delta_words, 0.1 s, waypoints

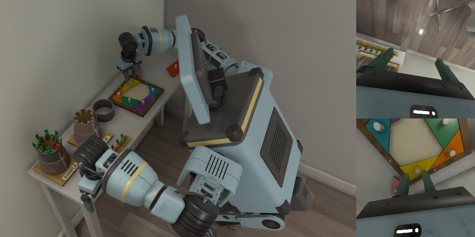R -169 1211 1251, 0 100 0, -74 0 -67, 32. L -185 985 519, 0 100 0, -37 0 -93, 110. Base. Camera 1267, 4 77 64, 100 -5 0

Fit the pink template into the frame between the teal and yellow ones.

R right 21 up 3 away 73 ccw 31 L right 0 B500500500
